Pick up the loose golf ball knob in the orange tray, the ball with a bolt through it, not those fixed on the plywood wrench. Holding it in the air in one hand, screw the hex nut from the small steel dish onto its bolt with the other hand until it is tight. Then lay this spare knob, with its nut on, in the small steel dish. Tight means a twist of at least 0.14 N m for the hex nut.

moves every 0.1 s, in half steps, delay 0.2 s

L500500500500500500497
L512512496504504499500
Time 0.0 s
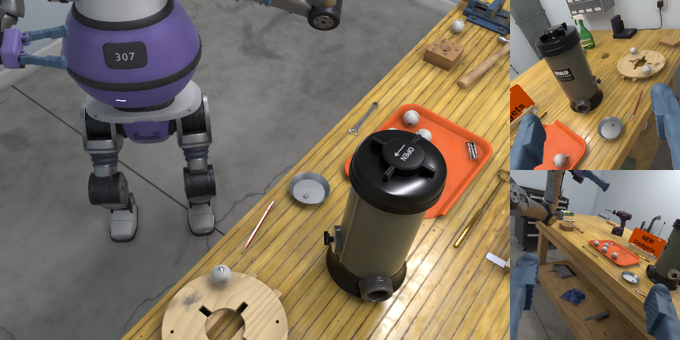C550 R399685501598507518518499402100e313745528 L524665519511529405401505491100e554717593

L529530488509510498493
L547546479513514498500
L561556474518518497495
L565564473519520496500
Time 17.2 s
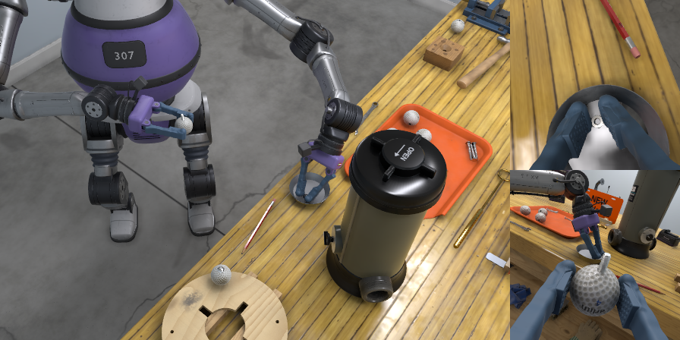C550 R465727482597510476476500403039e335736511 L535759455464580453422501562010e544723559

L501486502
L501474502
L498456501
L500442500500500500503
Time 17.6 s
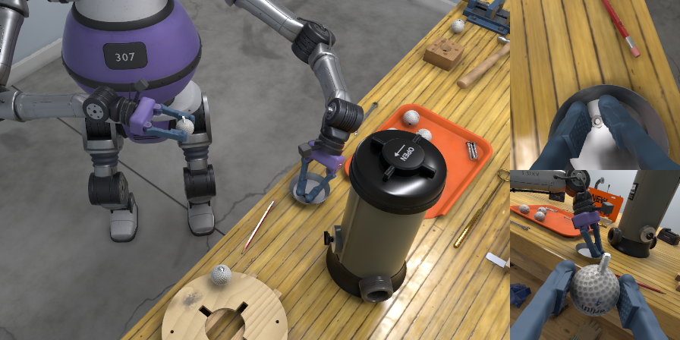C550 R466727481597510476476500403039e335736511 L536758455464582455422500563010e544722559

L502448499
L500472500
hold
hold
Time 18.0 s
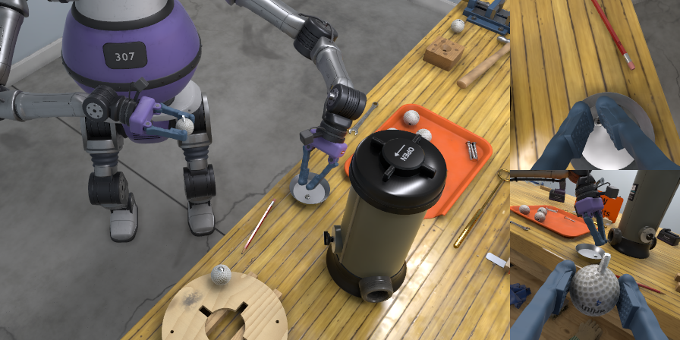C550 R466727481597510476476500403039e335736511 L536748455464582455422500563006e545718558

R500500500 L500500500500500500510
hold
L500500500
L502512499
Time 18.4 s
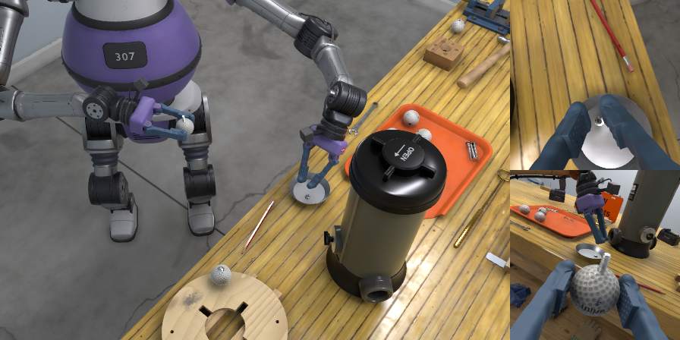C550 R466727481597510476476500403039e335736511 L535747455464582455422500563016e545717558

L503528498500502500500
L503536498
L503538498500502500500
L502536499
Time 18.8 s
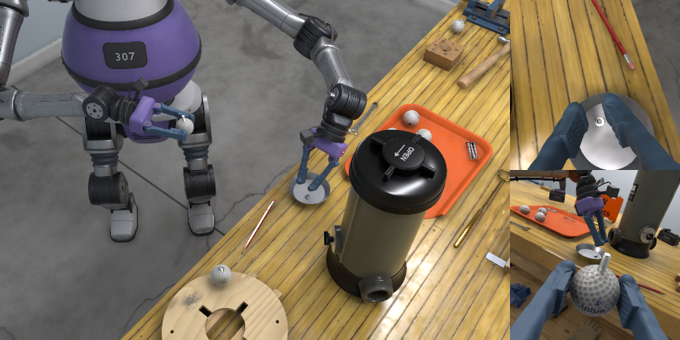C550 R466727481597510476476500403039e335736511 L536749455464582455422500563016e545718557

L502530499500502500500
L502522499
L500516500
L500514500
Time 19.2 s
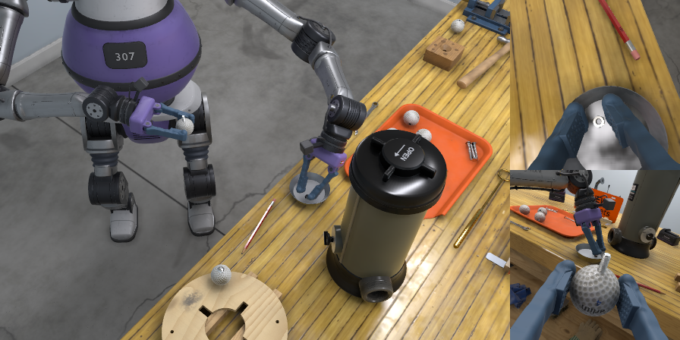C550 R466727481597510476476500403039e335736511 L536757454463582456423500564016e544721557

L500516500
L501520502
L501528502
L501534502
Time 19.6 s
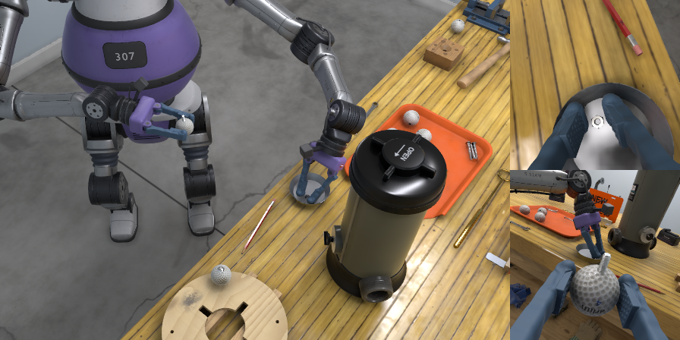C550 R465727481597510476476500403039e335736511 L536759454463581455423500564016e543722557

L501542502
L501550502
L501556502
L500560500
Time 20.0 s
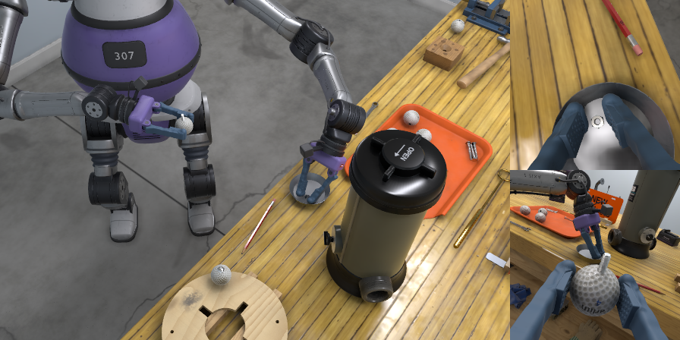C550 R465727482597510476476500403039e335736511 L536759454462581454423501564016e543722557

hold
hold
hold
hold
L501560502508500497492
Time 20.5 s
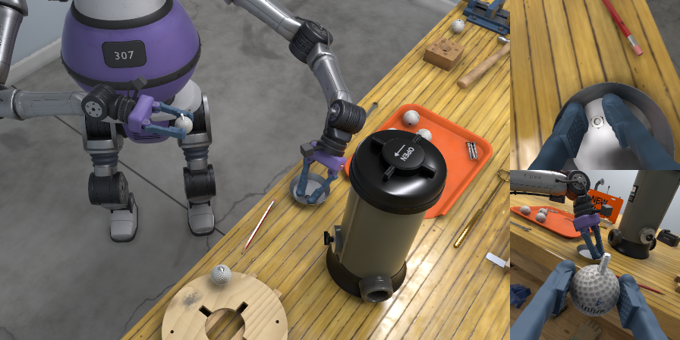C550 R465727482597510476476500403039e335736511 L536759454462580453423501564016e543722557

hold
hold
hold
L501558502
hold
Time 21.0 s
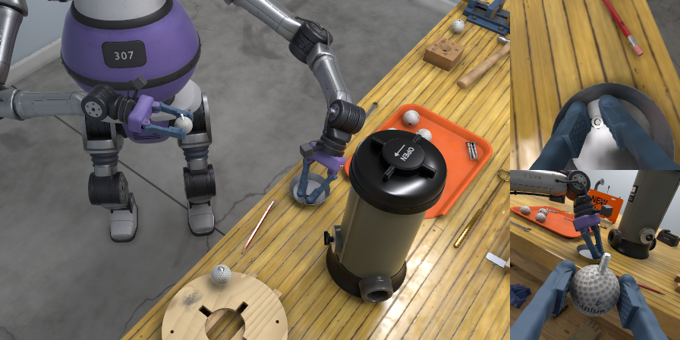C550 R465726482597510476476500403039e335736511 L536759454463580454423501564010e543722557

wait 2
L501544502
L501530502
L501520502
L501510502
L501504502
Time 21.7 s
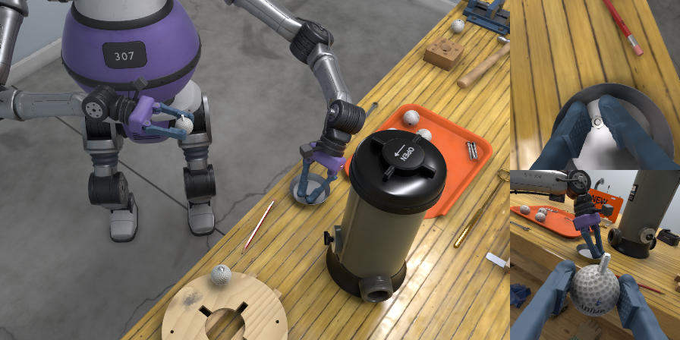C550 R465727481597510476476500403039e335736511 L536759454463581455423500564010e543722557

L501498502
L501494502
L501492502
L500494500
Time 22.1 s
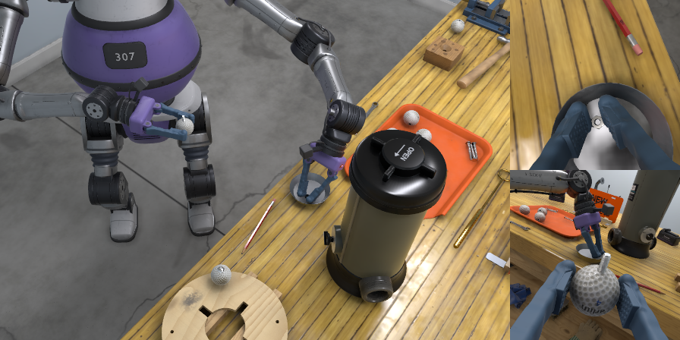C550 R466727481597510476476500403039e335736511 L536759454463582456423500564010e543721557

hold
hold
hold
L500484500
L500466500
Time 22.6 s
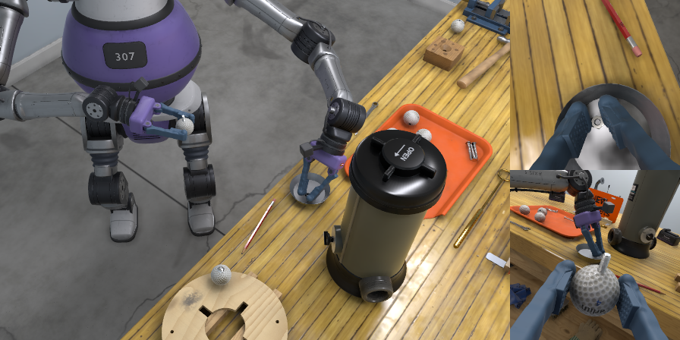C550 R466727481597510476476500403039e335736511 L536758454463582456423500564010e543721557

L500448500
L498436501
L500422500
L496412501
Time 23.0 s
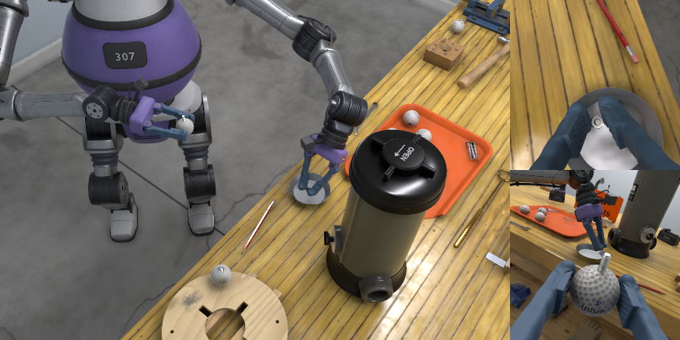C550 R466727481597510476476500403039e335736511 L536751454463582456423500564010e544718557

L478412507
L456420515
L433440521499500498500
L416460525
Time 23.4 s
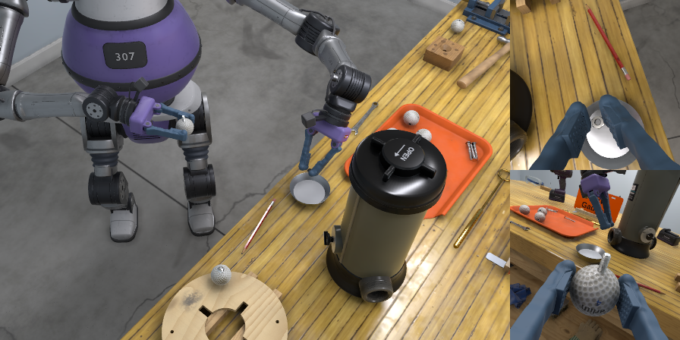C550 R466727481597510476476500403039e335736511 L534733455463582456423500564011e546712555

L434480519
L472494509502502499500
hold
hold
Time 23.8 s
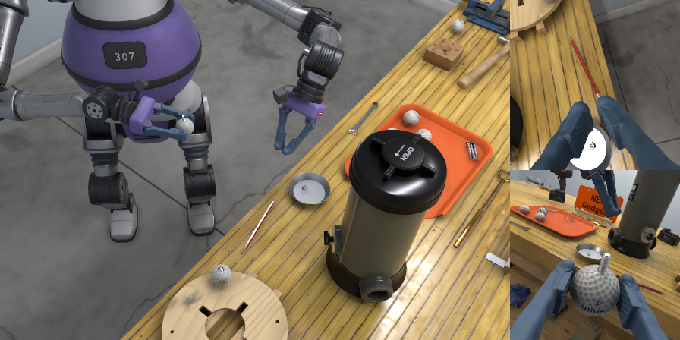C550 R465727481597510476476500403039e335736511 L519723460465582455423502564007e547710557

L506506501500490500500
L513512500500480500503
L517518502498474501500
L521520502498470501500
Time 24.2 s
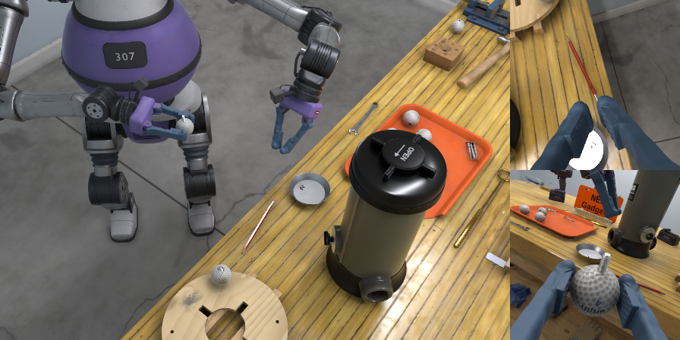C550 R465727481597510476476500403039e335736511 L519723460466583455422502562007e547710557

L521520502500466500500
L521522502500466500500
L522524503500466500500
L524522502498464501503
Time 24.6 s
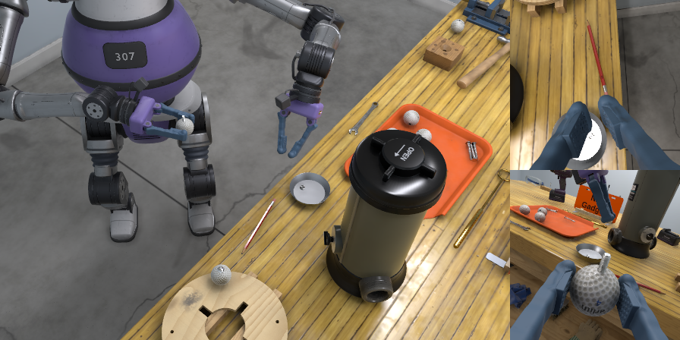C550 R466727481597510476476500403039e335736511 L523727460477582448410502543009e549711562

L523522500498464501500
L522522503500466500505
L522522503501466502500
L522522503498466501500
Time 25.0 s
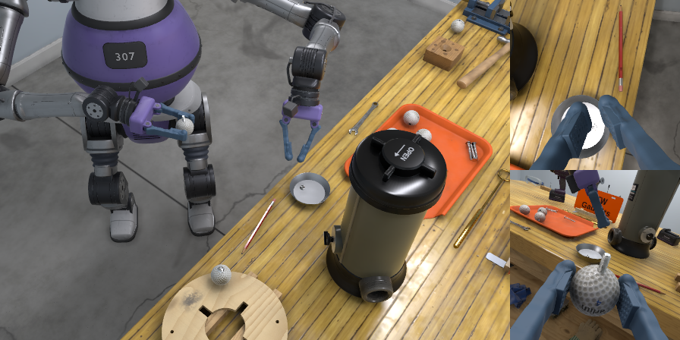C550 R466727481597510476476500403039e335736511 L528732461491582443402501517012e551712566

L522526503500466500500
L521532502500468500500
L516546501500476500500
L508560501500484500500
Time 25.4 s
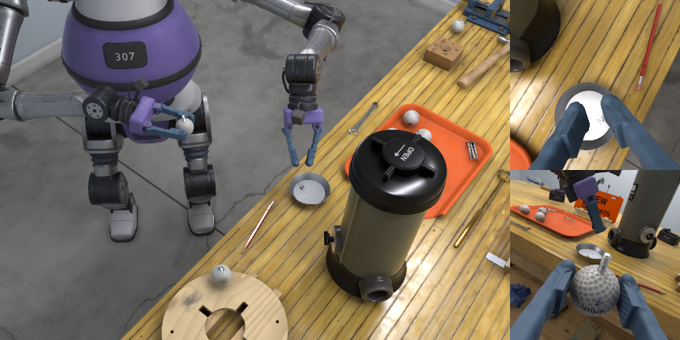C550 R466727481597510476476500403039e335736511 L533737461505582443400500491014e551714567

L504558502
L501546502500498500500
L500526500
hold
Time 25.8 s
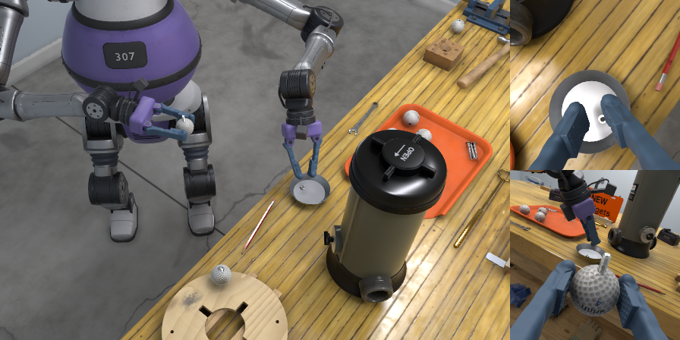C550 R466727481597510476476500403039e335736511 L536749462513582444402500478014e550717568

hold
hold
L500512500
L500524497
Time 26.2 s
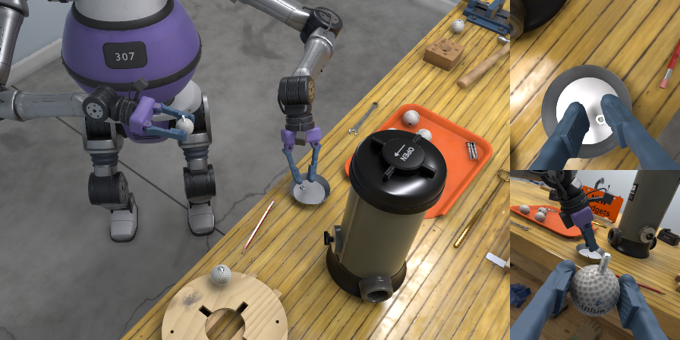C550 R466727481597510476476500403039e335736511 L536752462513582444402500478014e550718569

L500526497
L500522500
L498516501
L499514498
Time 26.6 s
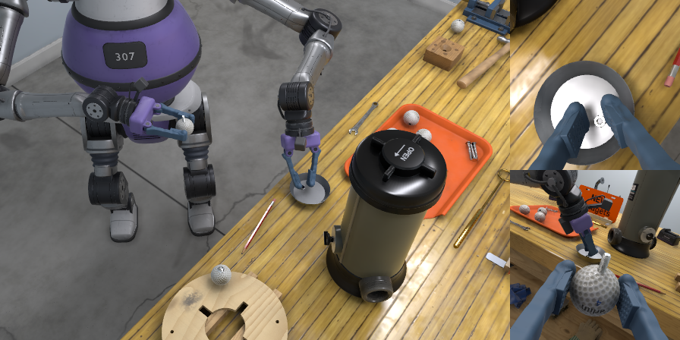C550 R466727481597510476476500403039e335736511 L536757461513582444402500478014e549719569

L500514500
L500516500
L500518500
L500526500
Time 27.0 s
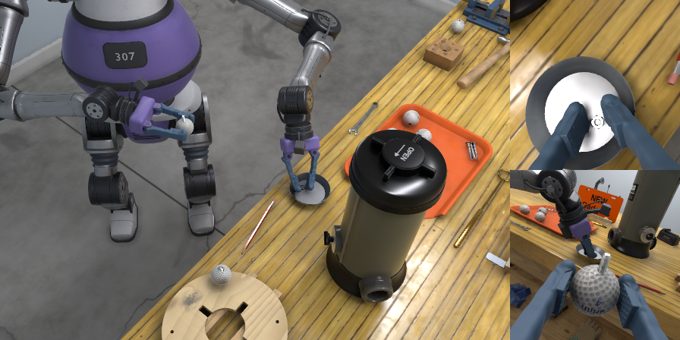C550 R465727481597510476476500403039e335736511 L536759461513582444402500478014e549720569

L500532500
L500538500
L500546500
L500552500
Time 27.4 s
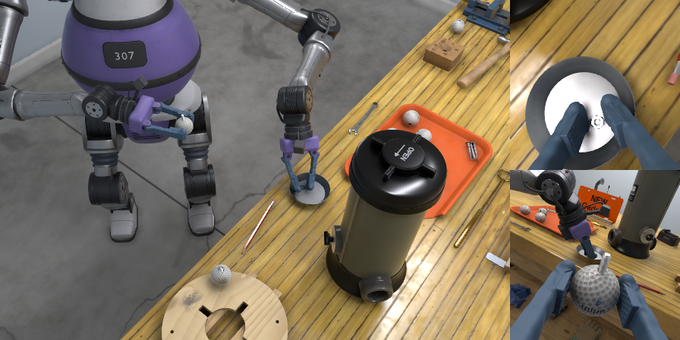C550 R465727482597510476476500403039e335736511 L536759461513581442402500478014e549721570

hold
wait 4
L500552500507500502493
hold
hold
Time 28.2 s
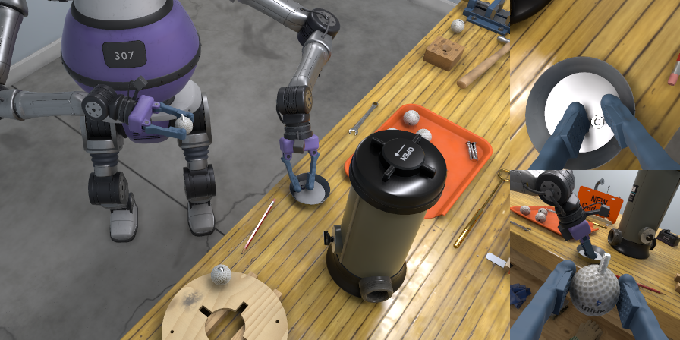C550 R465727482597510476476500403039e335736511 L536759461514580442402500478014e549721570

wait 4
L500552503
hold
hold
L501554502518502504500
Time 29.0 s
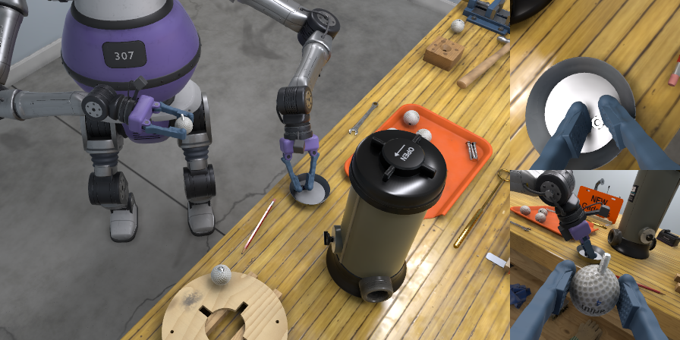C550 R465727482597510476476500403039e335736511 L536759461514580441403500478009e549721570

L500554500528502507500
L500554500532500506500
L500554500532500506500
L501554502530500507500
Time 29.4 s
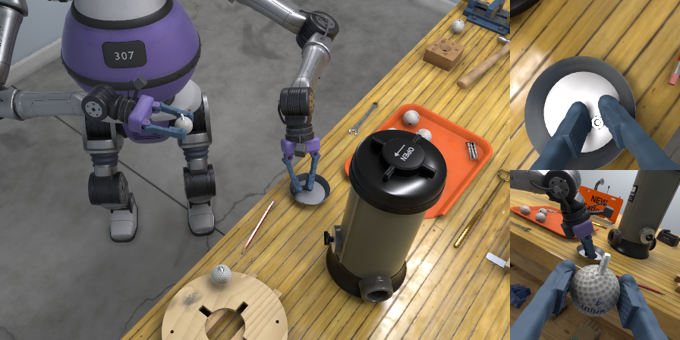C550 R465727482597510476476500403039e335736511 L536760461511585449402500478009e548721567

L501554502528500507500
L501554502521500504500
hold
L501552502
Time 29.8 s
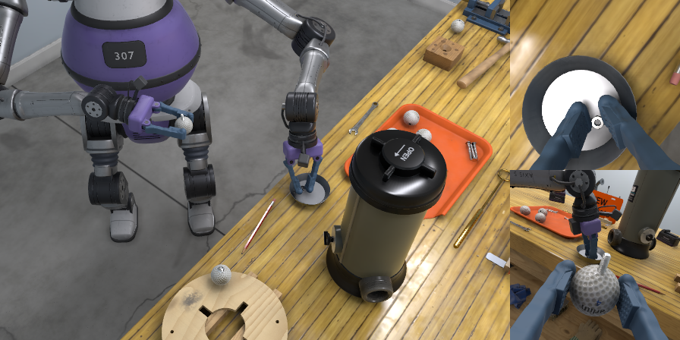C550 R465727482597510476476500403039e335736511 L536760461508593464402500478009e544720558

hold
hold
L501552502496500498500
L500550503486500498500
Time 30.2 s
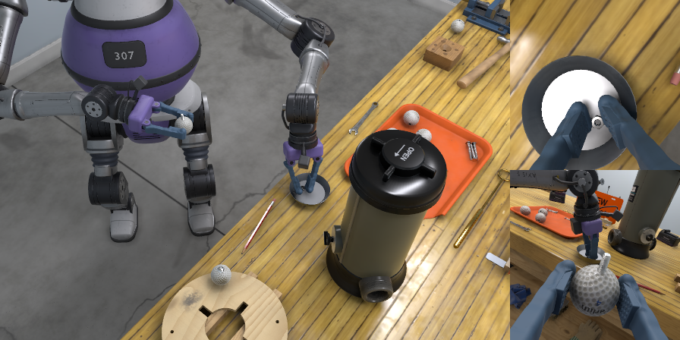C550 R465727482597510476476500403038e335736511 L536760460508594466402500478009e544720557

L500550503482500496500
L500550503482500496500
L500550503483502498500
L501548504485502496500
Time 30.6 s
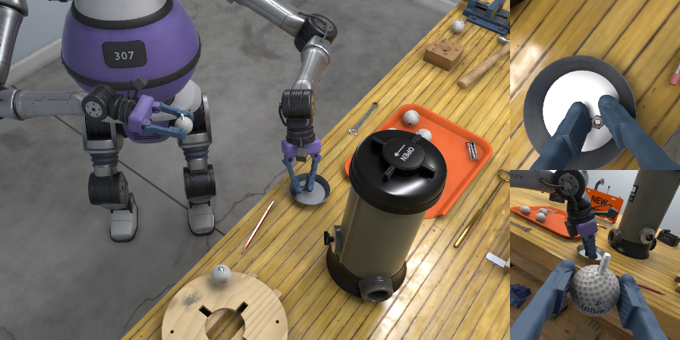C550 R465727482597510476476500403038e335736511 L536760461511587452403501478009e546721563

L500540503493500498500
L500532503
L501522502
L501514502
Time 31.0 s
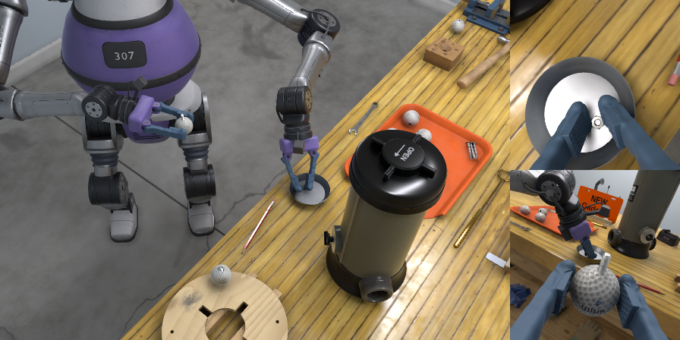C550 R465727481597510476476500403038e335736511 L536759461514580442402501478010e549721569

L500506503
L500498503
L501494502
L502490499
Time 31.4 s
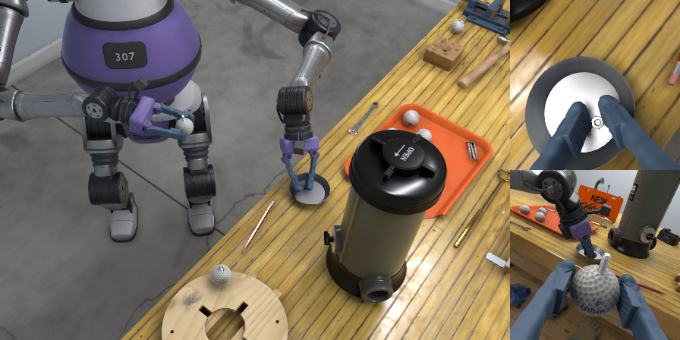C550 R466727481597510476476500403038e335736511 L536759461513582444402500478010e549721569

L500488500
L500490500
L500494500
hold
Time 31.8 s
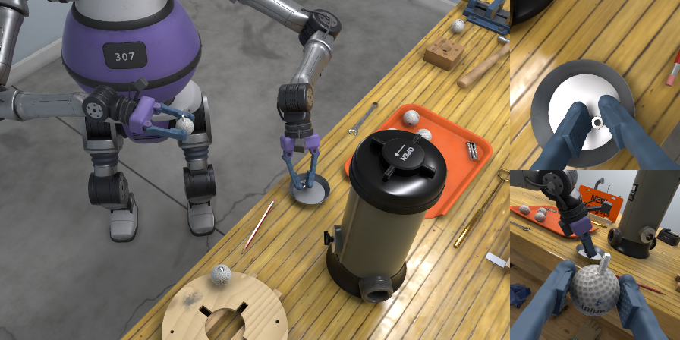C550 R466727481597510476476500403038e335736511 L536757461513582444402501478010e549720569

hold
L500500500
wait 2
R515506496 L500492500
R530512493501500502500 L500484500
R546518491500502503500 L500476500
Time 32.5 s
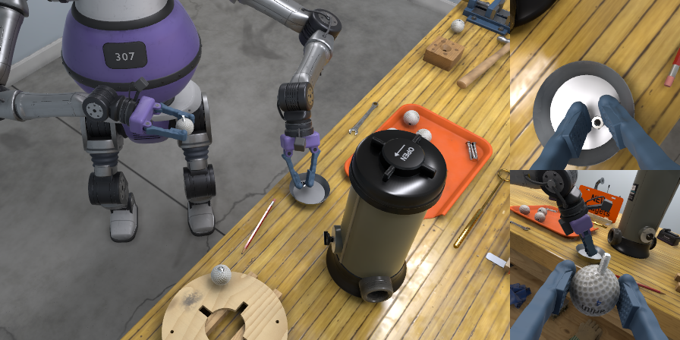C550 R466727481597510476476500403038e335736511 L536756461513582444402500478010e549720569

R555522486500502503500 L500470500
R562526483501502504500 L500462500
R565526483501502504500 L501458502
R566528485501502504500 L500450500
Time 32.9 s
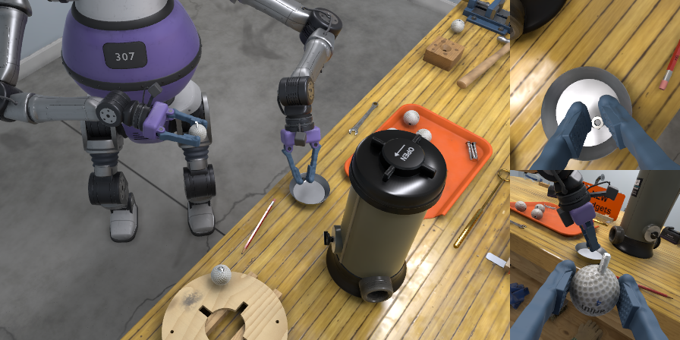C550 R475731479596512476476500403039e345736511 L536751461513582444402500478010e550718568

R565528483501502504500e569484498 L500444500
R561524484501502504500e564480499 L500440500
R553522487e558480501 L496438501
R540518490500502503500e547484502 L484440502
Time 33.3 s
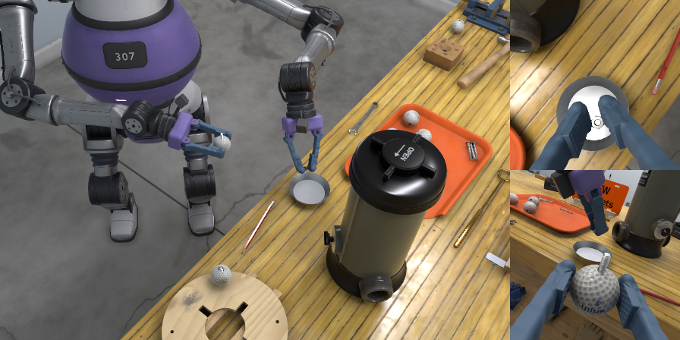C550 R489737475596515475475500403039e359734510 L536740461513582444402500478010e550715566

R528512491e532486503 L469446506
R515506496501502502500e518492501 L453462508
Re506498501 L443476511
L438486511
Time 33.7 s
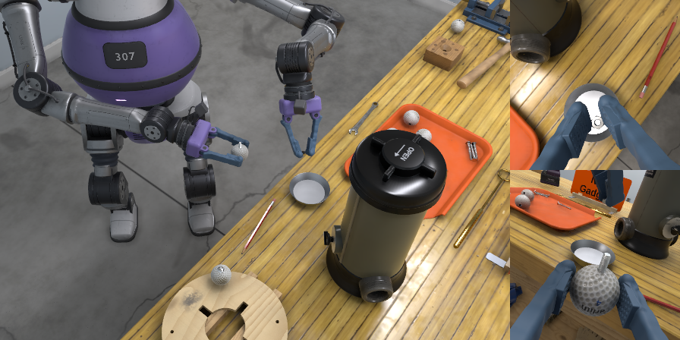C550 R499741473595517474474499403039e370729510 L532727462513582444402500478010e550712563

L436492511
L436494511
L437494510
L440494510
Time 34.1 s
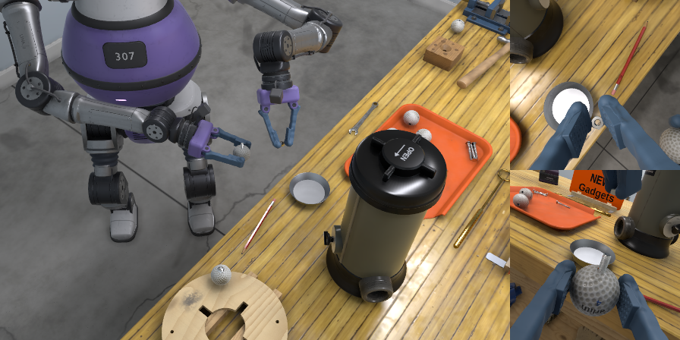C550 R499741473595517473473499404038e370729510 L519723464513582444402500478010e547712558

L443494511
L449496509
L456500508
L469512506
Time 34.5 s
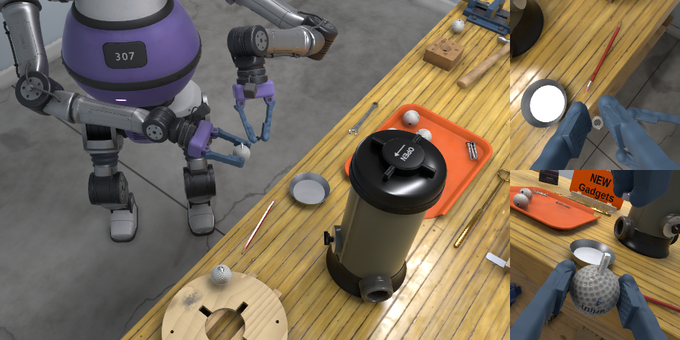C550 R499741473595517473473499404038e370729510 L505722467513582444402500478010e543713552

L482520503
L493524500
L497520500
L500512500
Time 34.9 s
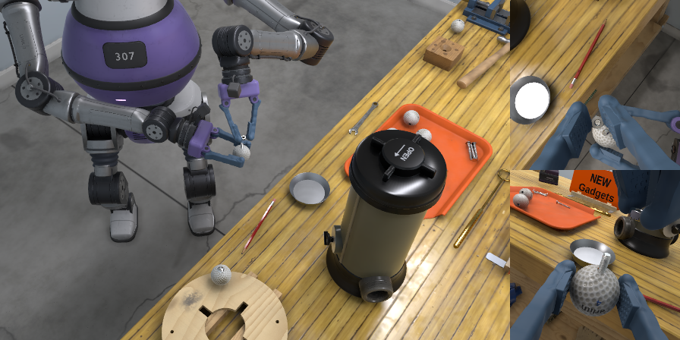C550 R499741473595517473473499404038e370729510 L498724468513582444402501478010e541715549

hold
hold
hold
L501502504501500502500
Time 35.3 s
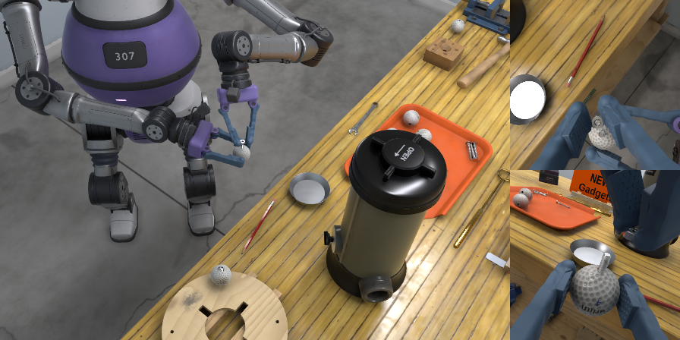C550 R499741473595517473473499404038e370729510 L498727468513582444402500478010e541716550

L500504507502500503500
L498508511504500505500
L500510513504500505500
L501510512504500505500
L500510507
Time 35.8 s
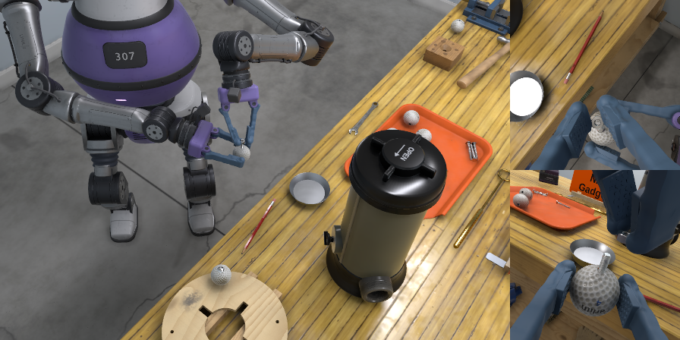C550 R499741473595517473473499404038e370729510 L498728469511583446402499478010e542717551

L500508503
L500506500
L500504500
L500506500
